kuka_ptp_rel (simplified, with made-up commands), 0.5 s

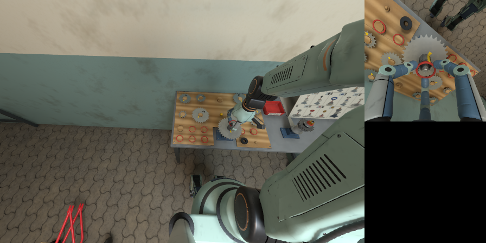R joints 8 8 132 4 33 -106, 326 -43 952, -1 2 -100, -10 99 2, 38, tips 0 -27 146, 24 14 147, -24 13 146. Torso joints 278. Base. Camera 36 212 1509, 46 2 -89, 4 -100 0

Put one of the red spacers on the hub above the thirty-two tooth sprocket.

PTP_REL {A1 0.17, A2 1.78, A3 0.38, A4 0.24, A5 -2.14, A6 -0.43}
GRIP(23.3)
SET_index({index_x 0.5, index_y -1.7, index_z 0.2})
SET_middle({middle_x 1.6, middle_y -0.5, middle_z 0.6})
